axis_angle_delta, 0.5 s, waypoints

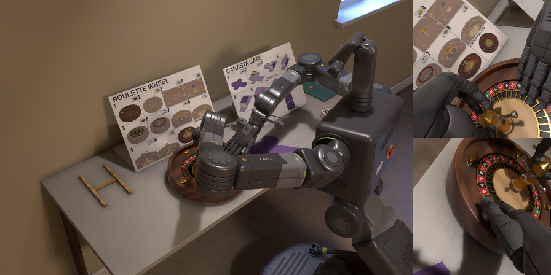R 388 27 818, -6 -15 -99, 38 91 -17, 30, tips 56 104 75, 27 143 97, 4 154 102, -18 145 97, -40 123 85. L 466 185 904, 0 1 -100, -79 61 0, 20, tips 16 -28 124, 24 -64 126, 6 -62 126, -10 -42 56, -22 -42 51. Base. Camera -211 1104 1824, 48 -64 -60, -80 -60 1

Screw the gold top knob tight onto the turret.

right position: 0.0 0.0 -0.1; rotation: -0.85 0.52 -0.08 0.4; gripper: 3.1; thumb: 0.0 0.0 0.0; index: 0.0 0.0 0.0; middle: 0.0 0.1 -0.4; ring: 0.0 -0.1 0.0; little: 0.0 0.0 0.0
left position: -0.1 0.0 -0.1; rotation: 0.00 0.01 1.00 34.3; gripper: 3.6; thumb: 0.0 0.7 0.0; index: 0.0 -0.7 0.0; middle: 0.0 -0.9 -0.1; ring: 0.0 0.2 0.6; little: 0.0 0.1 0.3
base: 0.0 0.0 0.0
